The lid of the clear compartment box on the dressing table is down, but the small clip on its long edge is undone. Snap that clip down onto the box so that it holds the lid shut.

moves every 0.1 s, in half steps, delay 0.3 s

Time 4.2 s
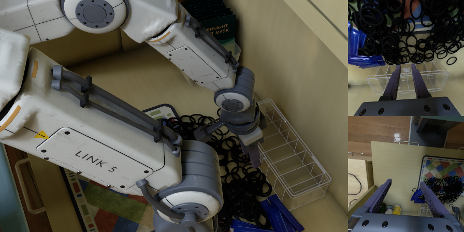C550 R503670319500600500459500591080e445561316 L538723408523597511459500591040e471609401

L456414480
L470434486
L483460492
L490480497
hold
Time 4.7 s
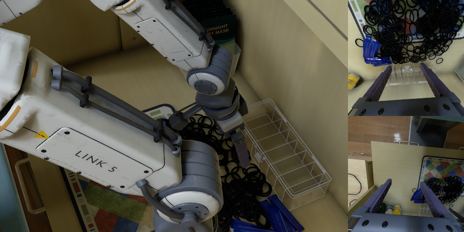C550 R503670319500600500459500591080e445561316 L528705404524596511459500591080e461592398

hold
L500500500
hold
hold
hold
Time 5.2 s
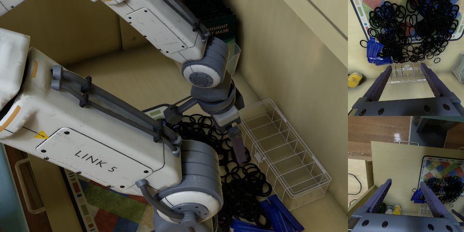C550 R503670319500600500459500591080e445561316 L527703403524597511459500591080e459590398

hold
hold
hold
hold
hold
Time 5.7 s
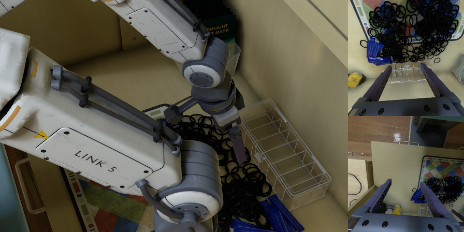C550 R503670319500600500459500591080e445561316 L527703403523597511459500591080e459590398

done
